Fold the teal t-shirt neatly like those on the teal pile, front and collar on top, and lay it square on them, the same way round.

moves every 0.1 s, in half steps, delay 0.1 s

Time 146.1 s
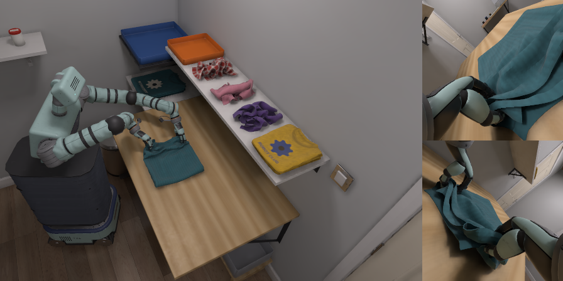C546 R433818545524595483578470445004t512533604i516550605m503549605e404739506 L476824568502600497438503578026t513480604i517442605m504439605e397789621

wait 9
L498498500t500501500
L498498500498500498500t500503500i500497500m500498500
L498500500496500497500t500507500i500492500m500494500
L498500500496500497500t500509500i500490500m500492500
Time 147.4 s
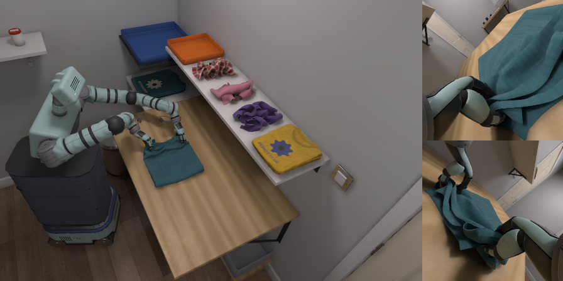C546 R433818545524595483578470445004t512533604i516550605m503549605e404739506 L476824568503600496438505578031t513482604i518440605m504438605e396790622

L496500497496500497500i500491500
L496498497497500495500i500494500m499495500
Li500496500m499496500
hold
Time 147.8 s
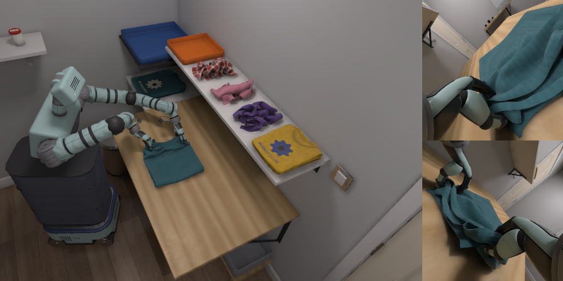C546 R433818545524595483578470445004t512533604i516550605m503549605e404739506 L476824568506600494438508578045t513489604i517431605m503432605e396791622

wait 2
Li501500500
Lm501500500
Li500501500m500501500
Lm500501500
L498498498i500501500
L498502498i500501500
L498504498498500500500m500501500
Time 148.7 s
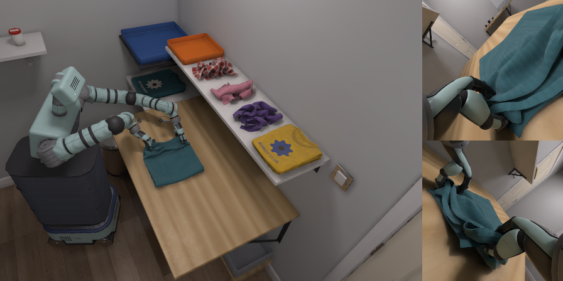C546 R433818545524595483578470445004t512533604i516550605m503549605e404739506 L476825568506600494438509578046t513490604i518431605m503431605e396791622

L497504495
L497506495
Lm500500501
hold
